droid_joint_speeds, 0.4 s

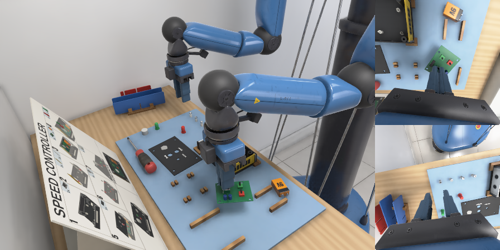R joints 15 -4 117 0 -113 -14, 388 -296 95, 0 0 -100, 0 100 0, 30. L joints -16 16 92 -4 -109 8, 512 103 95, 0 6 -100, 13 99 6, 4. Torso joints 730. Camera 774 460 566, -37 -73 -57, -85 52 -10

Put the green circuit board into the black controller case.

[0.00, 0.00, 0.00, 0.00, 0.00, 0.00, 0.68, -0.23, -0.14, 0.19, 0.05, -0.04, 1.86, 1.00, 0.000]
